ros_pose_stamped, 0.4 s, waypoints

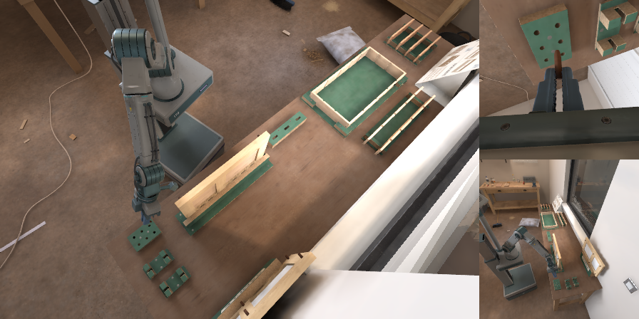R 436 -503 119, 10 -53 -84, 92 -27 28, 7. Base. Camera 755 -457 1041, -19 34 -92, 81 59 5
pose: {position: {x: 0.4360, y: -0.5027, z: 0.1188}, orientation: {x: 0.788, y: 0.548, z: -0.115, w: 0.256}}
gripper: {position: 0.0067}
base: {forward: 0.0000, left: 0.0000, turn_left: 0.000}

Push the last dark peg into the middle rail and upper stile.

pose: {position: {x: 0.4364, y: -0.4296, z: 0.1499}, orientation: {x: 0.893, y: 0.397, z: 0.018, w: 0.211}}
gripper: {position: 0.0000}
